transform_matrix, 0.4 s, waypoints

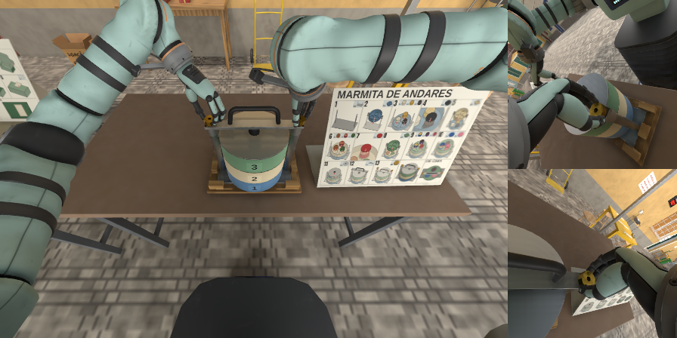R 527 -114 232, 0 0 -100, 81 -59 0, 23, tips 12 21 105, 18 58 105, 3 56 105. L 527 112 234, -1 0 -100, 44 90 0, 23, tips 12 -22 104, 18 -58 105, 4 -57 105. Base. Head 0 43. Camera 183 0 505, 57 0 -82, 0 -100 0
right matrix: 0.586 0.810 0.003 0.527 0.810 -0.586 -0.004 -0.114 -0.002 0.004 -1.000 0.232; gripper: 0.023; thumb: 0.012 0.021 0.105; index: 0.018 0.058 0.105; middle: 0.003 0.056 0.105
left matrix: -0.896 0.444 -0.008 0.527 0.444 0.896 0.000 0.112 0.007 -0.004 -1.000 0.234; gripper: 0.023; thumb: 0.012 -0.022 0.104; index: 0.018 -0.058 0.105; middle: 0.004 -0.057 0.105
base: 0.000 0.000 0.000
head: 0.000 0.750

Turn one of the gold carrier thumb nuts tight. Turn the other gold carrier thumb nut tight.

right matrix: 0.175 0.985 -0.005 0.527 0.985 -0.175 -0.006 -0.114 -0.007 -0.004 -1.000 0.232; gripper: 0.028; thumb: 0.012 0.018 0.105; index: 0.018 0.061 0.105; middle: 0.003 0.059 0.105
left matrix: -0.998 -0.061 -0.005 0.527 -0.061 0.998 -0.001 0.112 0.005 0.000 -1.000 0.233; gripper: 0.028; thumb: 0.012 -0.019 0.104; index: 0.018 -0.061 0.106; middle: 0.004 -0.061 0.105
